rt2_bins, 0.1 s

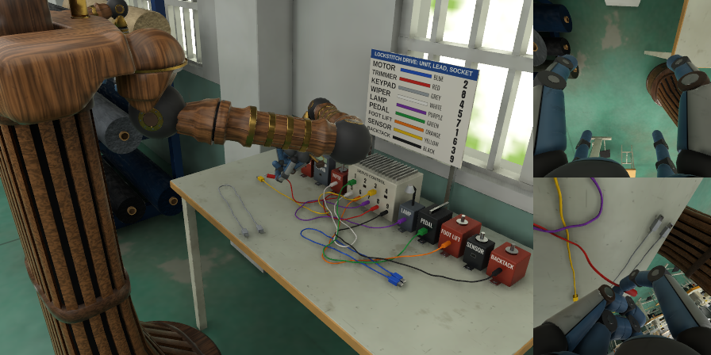R 567 -88 925, -41 31 -86, -68 53 52, 0, tips 0 33 124, 9 -1 163, -1 -29 69, -9 -1 163. L 399 650 1162, 0 0 -100, 67 -74 0, 195, tips 0 110 179, 110 0 179, 0 -110 179, -110 0 179. Base. Camera -351 -1149 1640, 57 69 -45, 77 -64 -2

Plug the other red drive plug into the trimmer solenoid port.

0 132 132 129 127 127 109 255 128 128 128 128 128 128 128 128 128 128 128 128 128 128 128 128 128 128 0 128 128 128 128 128 128 128 128 128 128 128 128 128 128 128
